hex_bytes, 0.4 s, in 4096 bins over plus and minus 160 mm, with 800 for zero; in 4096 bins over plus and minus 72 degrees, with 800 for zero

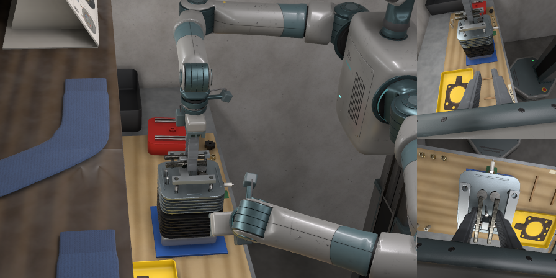R 25 1128 1479, 0 100 0, 14 0 -99, 42. L 116 1068 1164, -11 71 70, 99 0 15, 24. Base. Camera 1394, 4 58 81, 100 -6 0

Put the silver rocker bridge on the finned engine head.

8078068098008027F9C0E7FE8047FD800800800CF7800800800
